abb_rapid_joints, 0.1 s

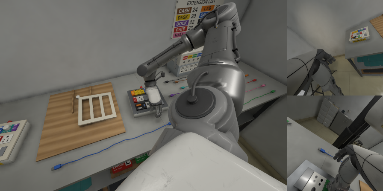R joints 62 97 -95 122 119 -68 -122, 316 -457 69, 2 -1 -100, -80 60 -2, 75, tips 11 5 133, 26 96 136, 7 96 135, -11 44 71. L joints 35 137 -59 133 102 -19 19, 402 565 309, 0 0 -100, -100 0 0, 104, tips 9 10 133, 25 -112 135, 6 -113 135, -11 -113 131. Torso joints 782. Base. Head -52 46. Camera 96 -59 643, 43 -55 -72, -79 -61 0
T_ROB_R: MoveAbsJ [62.0,97.0,-94.9,122.4,119.5,-67.8,-121.9], vmax, fine, tool0;
T_ROB_R: g_MoveTo 75.3;
T_ROB_R: Set_thumb [11.2,4.9,133.2];
T_ROB_R: Set_index [26.1,96.2,135.7];
T_ROB_R: Set_middle [7.3,96.5,135.2];
T_ROB_R: Set_ring [-10.6,43.7,71.0];
T_ROB_L: MoveAbsJ [35.0,137.4,-59.1,132.8,102.3,-19.4,18.9], vmax, fine, tool0;
T_ROB_L: g_MoveTo 103.7;
T_ROB_L: Set_thumb [8.8,9.9,133.1];
T_ROB_L: Set_index [24.9,-112.5,134.8];
T_ROB_L: Set_middle [6.5,-112.6,135.3];
T_ROB_L: Set_ring [-11.4,-113.2,131.3];
Set_torso [782.2];
Set_base [0.0,0.0,0.0];
Set_head [-52.5,45.9];

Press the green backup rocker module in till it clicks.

T_ROB_R: MoveAbsJ [61.9,95.3,-94.5,118.9,123.7,-71.3,-124.8], vmax, fine, tool0;
T_ROB_R: g_MoveTo 68.8;
T_ROB_R: Set_thumb [12.2,10.4,134.2];
T_ROB_R: Set_index [26.1,93.7,135.7];
T_ROB_R: Set_middle [7.3,93.0,135.2];
T_ROB_R: Set_ring [-10.6,43.8,70.9];
T_ROB_L: MoveAbsJ [35.2,137.5,-58.6,132.7,102.5,-19.9,18.9], vmax, fine, tool0;
Set_torso [780.5];
Set_base [0.1,0.0,0.0];
Set_head [-52.4,45.9];
